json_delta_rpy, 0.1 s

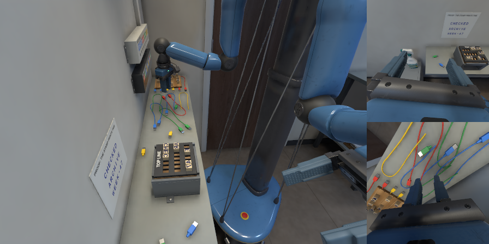R 336 -358 110, -2 -7 -100, 82 57 -6, 30. L 402 455 292, 84 -33 -42, -43 -89 -16, 94. Base. Camera 620 515 552, -32 -74 -59, -91 42 -3

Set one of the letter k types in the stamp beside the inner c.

{"right": {"position": {"x": -8.8, "y": -22.7, "z": -1.7}, "rotation": {"roll": 0.5, "pitch": 0.1, "yaw": 3.1}}}
